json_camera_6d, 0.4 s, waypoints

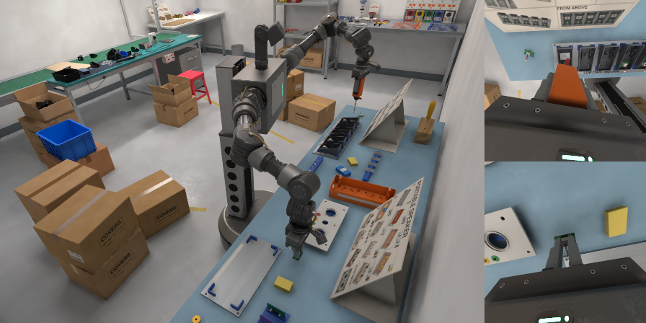R 194 316 1052, 6 82 57, -55 51 -66, 12. L 662 -417 1723, 6 82 57, -75 42 -52, 42. Base. Camera 931, -6 -82 -57
{"right": {"position": [0.194, 0.316, 1.052], "rotation": [0.831, 0.276, -0.483, -0.553, 0.505, -0.663], "gripper": 0.012}, "left": {"position": [0.662, -0.417, 1.723], "rotation": [0.662, 0.396, -0.637, -0.747, 0.416, -0.518], "gripper": 0.042}, "base": [0.000, 0.000, 0.000]}

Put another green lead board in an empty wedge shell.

{"right": {"position": [0.204, 0.236, 1.065], "rotation": [0.698, 0.372, -0.612, -0.713, 0.436, -0.549], "gripper": 0.000}, "left": {"position": [0.662, -0.418, 1.723], "rotation": [0.662, 0.395, -0.637, -0.747, 0.417, -0.518], "gripper": 0.032}, "base": [0.000, 0.000, 0.000]}
